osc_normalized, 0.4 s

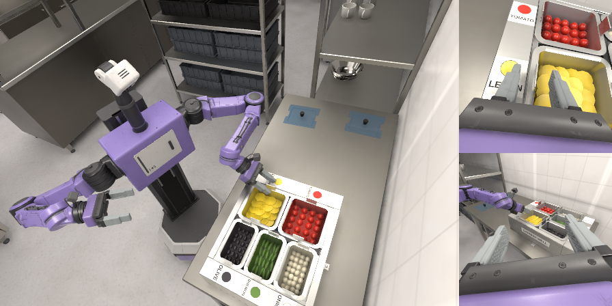R 364 -213 380, 50 85 -16, 86 -48 19, 94. L 549 240 147, 76 27 -60, 35 -94 1, 48. Base. Camera 946 -162 1072, -54 34 -77, 67 73 -15

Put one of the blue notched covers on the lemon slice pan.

[0.000, 0.000, 0.000, 0.000, 0.000, 0.000, -1.00, -0.014, 0.021, 0.142, 0.003, -0.001, 0.014, -0.02, 0.000, 0.000, 0.000]
